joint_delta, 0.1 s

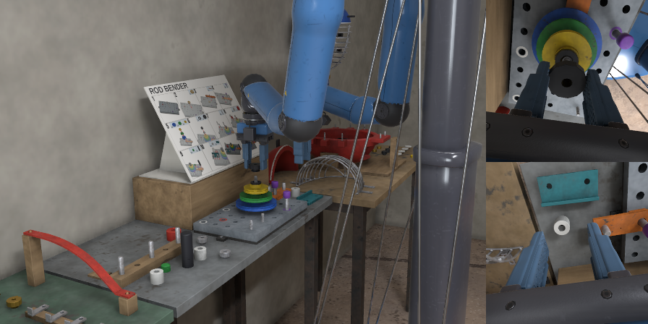R joints 10 -3 106 0 -104 -16, 413 -272 137, 0 0 -100, -11 99 0, 46. L joints -35 11 94 0 -105 136, 427 -30 165, 0 0 -100, -98 -18 0, 40. Torso joints 823. Base. Camera -472 1233 546, 58 -78 -23, -80 -59 -2

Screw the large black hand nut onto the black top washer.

L500498489500513499490 B500500500
